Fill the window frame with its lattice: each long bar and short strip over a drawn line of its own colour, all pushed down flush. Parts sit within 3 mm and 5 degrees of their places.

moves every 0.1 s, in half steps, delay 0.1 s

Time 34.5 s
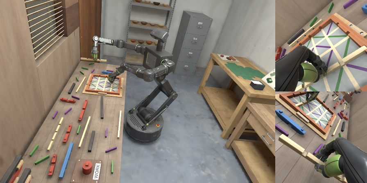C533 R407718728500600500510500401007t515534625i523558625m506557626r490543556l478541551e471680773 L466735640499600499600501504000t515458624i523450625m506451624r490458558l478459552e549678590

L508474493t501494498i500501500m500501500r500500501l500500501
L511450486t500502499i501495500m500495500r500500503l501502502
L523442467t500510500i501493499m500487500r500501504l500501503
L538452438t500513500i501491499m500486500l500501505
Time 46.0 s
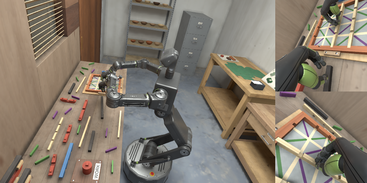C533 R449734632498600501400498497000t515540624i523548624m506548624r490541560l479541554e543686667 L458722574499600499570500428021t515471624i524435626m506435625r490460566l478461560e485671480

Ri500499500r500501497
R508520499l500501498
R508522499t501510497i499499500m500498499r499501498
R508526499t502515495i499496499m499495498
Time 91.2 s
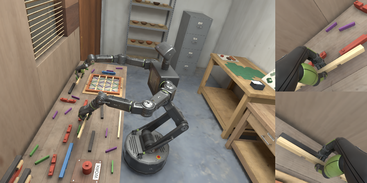C533 R393718618500600500400500504007t515534624i524556625m506557625r490542556l478542551e485676654 L440719480500600500600500501008t515464624i524442626m507441625r490457556l478458551e540674471

B498489504
B495478508
R503498509 B492466512
B490456515
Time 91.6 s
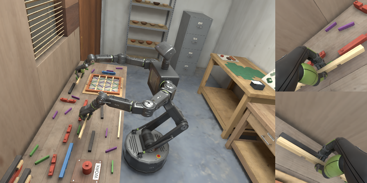C533 R392718622500600501400500502007t515534624i524556625m506557625r490542556l478542551e484676661 L443719484500600501600500504008t515464624i524442626m507441625r490457556l478458551e543673479

B488447517
B487442519
B486439521
B486438521
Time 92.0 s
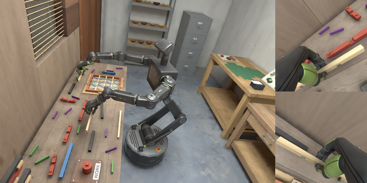C533 R391718635500600500400500497007t515534624i524556625m506557625r490542556l478542551e480676680 L449718501500600500600500508008t515464624i524442626m507441625r490457556l478458551e549673502

B486439521
B487442520
B488447518
B490454515
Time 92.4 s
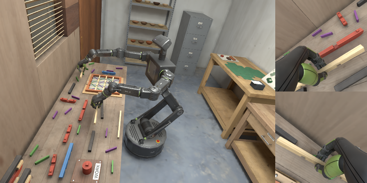C533 R389718650500600500400500490007t515534624i524556625m506557625r490542556l478542551e475676699 L455718519500600500599500515008t515464624i524442626m507441625r490457556l478458551e555674526

B492464512
B494475508
B497487505
hold
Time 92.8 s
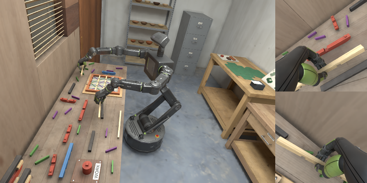C533 R387718658500600500401500487007t515534624i524556625m506557625r490542556l478542551e472676708 L457718530500600500598500518008t515464624i524442626m507441625r490457556l478458551e557674538

hold
Lt502491497
hold
hold
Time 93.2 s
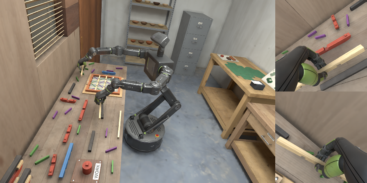C533 R387718656500600500401500487007t515534624i524556625m506557625r490542556l478542551e472676708 L457719528500600500598500518008t515465624i524442626m507441625r490457556l478458551e557674537

hold
hold
hold
hold
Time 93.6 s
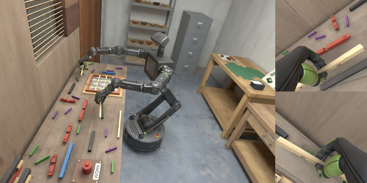C533 R387718657500600500401500487007t515534624i524556625m506557625r490542556l478542551e472676708 L457718529500600500598500518008t516465624i524442626m507442625r490457556l478458551e557674537

hold
R521498502500488500500
R542498502500476500500
R553498503500468500500
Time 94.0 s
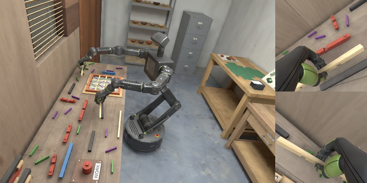C533 R391718657500600500402500479007t515534624i524556625m506557625r490542556l478542551e472677714 L457719529500600500598500518008t516465624i524442626m507442625r490457556l478458551e557674537

R556498500500464500500
R557500498500464500500
R559498499500466500500
R559498499500464500500
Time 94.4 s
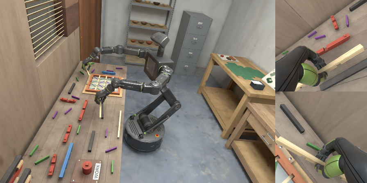C533 R402718657499600501410499457007t515534624i524556625m506557625r490542556l478542551e474679727 L457718529500600500598500518008t516465624i524442626m507442625r490457556l478458551e557674537

R556498500501464498500
R557500498499464497500
R557500498498464499500e511502535
R559498499500466500500
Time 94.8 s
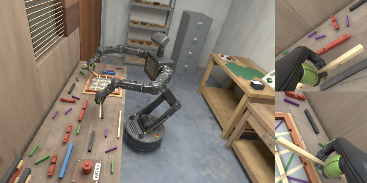C533 R415719656499600500427499432007t515534624i524556625m506557625r490542556l478542551e476681735 L457719529500600500598500518008t516465624i524442626m507442625r490457556l478458551e557674537

R557496498500466500500
R557498498500464500500
R556500500500464500500
R556498500501466498500
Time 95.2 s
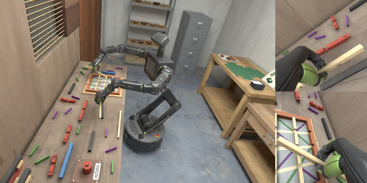C533 R426719655498600500444499417007t515534624i524556625m506557625r490542556l478542551e478682741 L457718529500600500598500518008t516465624i524442626m507442625r490457556l478458551e557674537

R557500498501464498500
R557498498500464500500
R557498498500464500500
R557500498500466500500
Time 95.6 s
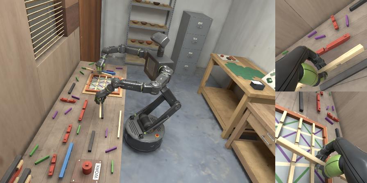C533 R438719655498600501468500405007t515534624i524556625m506557625r490542556l478542551e480683744 L457718529500600500598500518008t516465624i524442626m507442625r490457556l478458551e557674537

R557502498500466500500
R553508498500468500500
R547518500498470499500e503504504
R538534502499478497500e504512505
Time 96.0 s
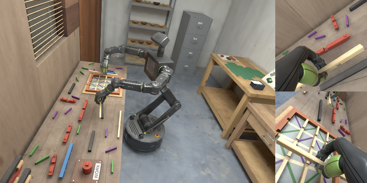C533 R451721654497600500495500400007t515534624i524556625m506557625r490542556l478542551e481685746 L457718529500600500598500518008t516465624i524442626m507442625r490457556l478458551e557674537

R524542501500486500500t503511497i498495499m500495497r500501500e504518502
R512530499500492500500
hold
hold
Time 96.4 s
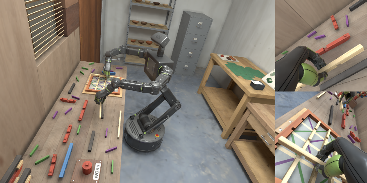C533 R454728654498600500503500400007t516534624i524557626m507557624r490543556l478542551e482687747 L457719529500600500598500518008t516465624i524442626m507442625r490457556l478458551e557674537

hold
hold
hold
R501498503t500510497i499493498m499496499
hold
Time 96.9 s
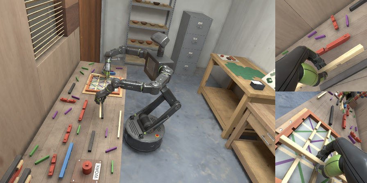C533 R454728654498600500503500400007t516534624i524557626m507557625r490543556l478542551e482687747 L457718529500600500598500518008t516465624i524442626m507442625r490457556l478458551e557674537

hold
hold
R504504502496502500500
R507512504491502500500
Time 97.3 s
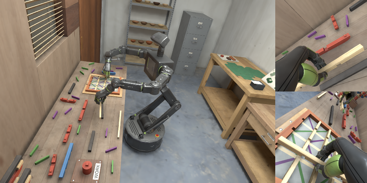C533 R454728654498600499502499400007t515534624i524556626m506557625r490543556l478542551e482688747 L457718529500600500598500518008t516465624i524442626m507442625r490457556l478458551e557674537

R507518504491502500500
R505518503493502501500
R504512502496500500500
hold
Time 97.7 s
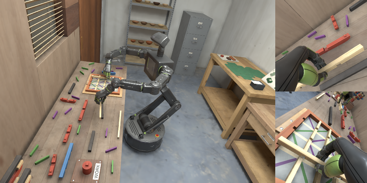C533 R455732654498600493501493400007t515534624i524556626m506557625r490543556l478542551e484690750 L457718529500600500598500518008t516465624i524442626m507442625r490457556l478458551e557674537

R502498501
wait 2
R502500501
R502502501500502500500
R503504499
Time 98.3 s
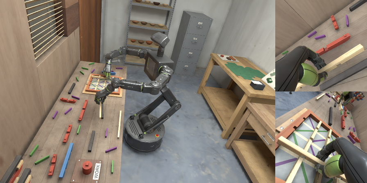C533 R455733654498600493501493400007t515534624i524556626m506557625r490543556l478542551e484690750 L457718529500600500598500518008t516465624i524442626m507442625r490457556l478458551e557674537

R502502501
R502502501
R502502501
R502502501
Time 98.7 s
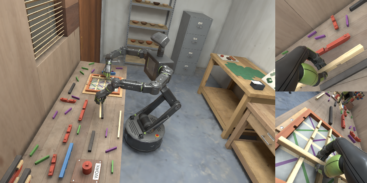C533 R455734654498600493501493400007t515534624i524556626m506557625r490543556l478542551e484691750 L457718529500600500598500518008t516465624i524442626m507442625r490457556l478458551e557674537

R502504501 Lt501491498i499505498m499505498
hold
hold
hold
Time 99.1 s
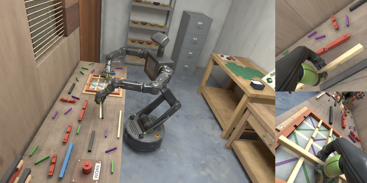C533 R455734654498600493501493400007t515534624i524556626m506557625r490543556l478542551e484691750 L457718529500600500598500518008t515465625i524442625m506442625r490457556l478458551e557674537

hold
R502498501
R502500501
R502502501
R502502501
R502502501
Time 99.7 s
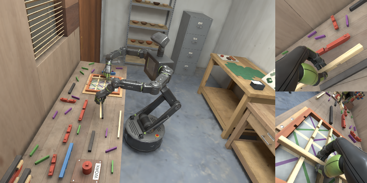C533 R455735654498600493501493400007t515534624i524556626m506557625r490543556l478542551e484691750 L457718529500600500598500518008t515465625i524442625m506442625r490457556l478458551e557674537

R502502501
hold
hold
hold
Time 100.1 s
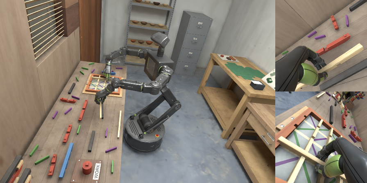C533 R455736654498600493501493400007t515534624i524556626m506557625r490543556l478542551e484692750 L457718529500600500598500518008t515465625i524442625m506442625r490457556l478458551e557674537

R502500501
R502502501
R502502501
R502504501
R501506503 Lt500490497
R501508503
R501510503
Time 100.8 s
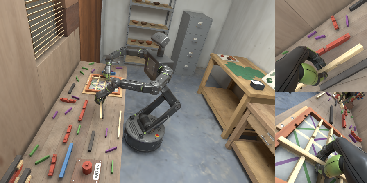C533 R455736654498600493501493400007t515534624i524556626m506557625r490543556l478542551e484692750 L457718529500600500598500518008t515465625i524442625m506442625r490457556l478458551e557674538

R502508501
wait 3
R502502501t500505499i499497499m500498499
R502500501t500501500i500499500m500499500
R501496503t500498500i500502500m500502500
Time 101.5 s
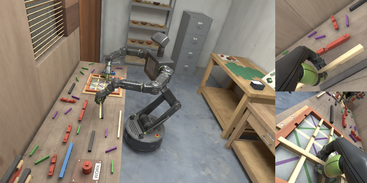C533 R455737654498600493501493400009t515533625i524557626m506557625r490543556l478542551e484692750 L457719529500600500598500518008t515465625i524442625m506442625r490457556l478458551e557674538

R501492503t500496500i500504500m500505500
R502480501t500494500i501512500m500507500r500499502l500499501
R502470501t500496500i500508499m500505500r500500504l501497503
R490472502504498500500t500500499i500503499r500499504l500499504
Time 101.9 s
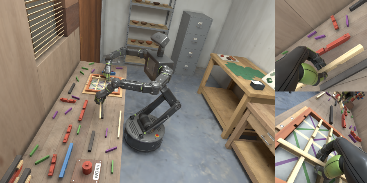C533 R454733654498600494501494400022t515528625i524566626m506564625r490542559l478540553e484691750 L457718529500600500598500518008t515465625i524442625m506442625r490457556l478458551e557674537

R477480501507498499500t500507500i499492499m500495500r500498508l501499508
R473486500509498500500t500506500i500495500m500495500
R478490500509498500500i500495500m500495500l501499504
R486492502504498500500t500505500i500495500m500495500
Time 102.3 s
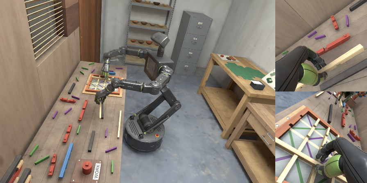C533 R449730654499600500502500400010t515534624i524560626m506559625r490540566l479539560e481689745 L457719529500600500598500518008t515465625i524442625m506442625r490457556l478458551e557674537

Ri500495500m500495500
Rt500505500i500494500m500495500
Rt500505500i500494500m500495500
R502500501t500505500m500496500
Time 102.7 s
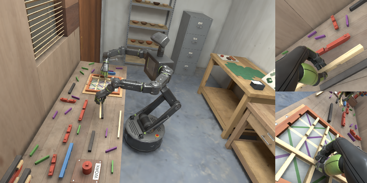C533 R449730655499600500503500400000t515540625i524552626m506552626r490540566l479539560e481689745 L457718529500600500598500518008t515465625i524442625m506442625r490457556l478458551e557674537

R502504501t500503499m500498499
R502510501t500507497i499496498m500496498r500500498l500500498
R502518501t501510497i498494498m500495498r500500497l501500497
R502522501t500506498i499497499m500497499r500500497
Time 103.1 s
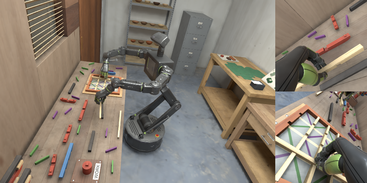C533 R448732654498600499503499400000t515542624i524549625m506550624r490540564l479539558e481690745 L457718529500600500598500518008t515465625i524442625m506442625r490457556l478458551e557674537

R503528504t500504499m500499500r500500497l501500497
R501530503t501506498m499498499r500500497
R500530504t501510497i499497499m499497499r500500497l500500498
Rr500500497l500501498e499502497
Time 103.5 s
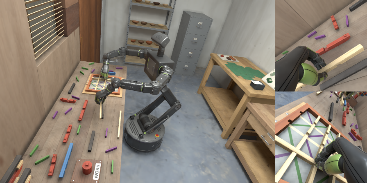C533 R448734654498600499502499400000t515542624i524549625m506550625r490540561l479539555e481691744 L458718529500600500598500518008t515465625i524442625m506442625r490457556l478458551e557674538

R502526505l500501498
Rt501509497r500501498l500501498
Rl500501498
R502528505t501510496i499496498m500496498
R502532505t502515494i498494497m500494497r499501499l500501499
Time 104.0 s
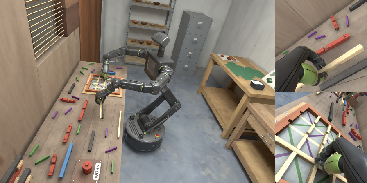C533 R448734654498600499502499400000t515542624i524549625m506549625r490541558l479541552e481690744 L458718529500600500598500518008t515465625i524442625m506442625r490457556l478458551e556674538

R502536505t502517494i498493497m500493497
Rt502516494r500501499
Rt501511496i499496498m500497498r500501499
Rt500506498i499498499m500499499r500501501l500500501
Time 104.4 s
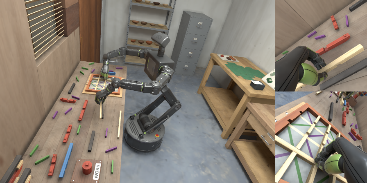C533 R448734654498600498502498400000t515543624i524549625m506549624r490542557l478541552e481690744 L458718529500600500598500518008t515465625i524442625m506442625r490457556l478458551e556674538

Rr500500502l501499502
R502530505r500499503l501499503 L497498505500502500500
R502512505 L499498524500514500500
R502488505r500500502 L498500546500526500500
R502468505t500501499i500501500m500502500r500500502l500500502 L497500562500532500500
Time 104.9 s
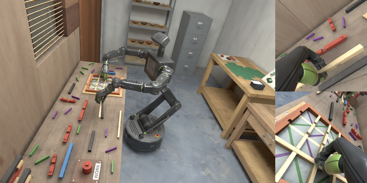C533 R448733654499600500503500400000t515543624i524550625m507550625r490542560l479540555e481690744 L457719535500600500600500505008t515465625i524442625m506442625r490457556l478458551e557674538

R503450504t500493500i501509501m500509500l500500503 L500496570500536500500
R505444503t500487500i500513500m500513500r500500502 L503494572499538502500
R504446502t500487501i500512500m500512501r500500502 L502496569499538502500
R502466501r500500502l500500502 L501498568500538500500
